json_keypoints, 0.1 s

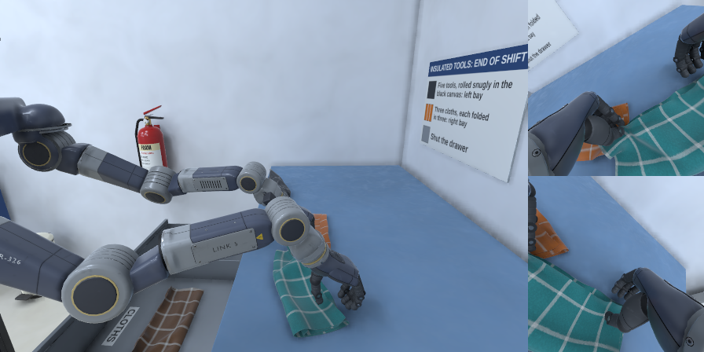R 749 -163 855, -4 9 -100, 100 3 -4, 36, tips 15 21 124, 21 73 125, 4 73 125, -13 73 122, -28 76 109. L 745 26 866, 6 -13 -99, -100 3 -7, 0, tips 15 -38 125, 22 -50 126, 3 -50 126, -13 -47 122, -28 -49 109. Base. Camera 543 -625 1282, 15 94 -30, 99 -17 -4
{"right": {"points": [754.2, -173.3, 974.6, 721.1, -163.6, 856.2, 777.5, -162.0, 854.0], "thumb": [14.7, 21.3, 124.3], "index": [21.0, 72.7, 125.1], "middle": [4.0, 72.8, 124.9], "ring": [-12.7, 73.3, 121.5], "little": [-27.5, 75.6, 109.0]}, "left": {"points": [737.2, 40.7, 984.9, 734.9, 25.9, 865.4, 754.8, 25.2, 866.8], "thumb": [15.1, -37.8, 125.1], "index": [22.4, -50.0, 125.6], "middle": [3.3, -49.6, 126.0], "ring": [-12.7, -47.0, 122.0], "little": [-27.8, -49.0, 109.3]}, "base": [0.0, 0.0, 0.000]}

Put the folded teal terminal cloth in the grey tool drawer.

{"right": {"points": [757.9, -173.5, 977.4, 718.9, -164.2, 859.9, 782.4, -161.8, 856.3], "thumb": [14.7, 17.3, 124.3], "index": [21.0, 76.7, 125.1], "middle": [4.0, 76.8, 124.9], "ring": [-12.7, 77.3, 121.5], "little": [-27.5, 79.6, 109.0]}, "left": {"points": [737.2, 40.7, 984.9, 734.8, 25.9, 865.4, 754.9, 25.3, 866.8], "thumb": [16.1, -53.6, 119.9], "index": [20.3, -39.7, 121.8], "middle": [4.0, -44.7, 123.6], "ring": [-12.7, -47.4, 122.0], "little": [-27.8, -49.2, 109.2]}}
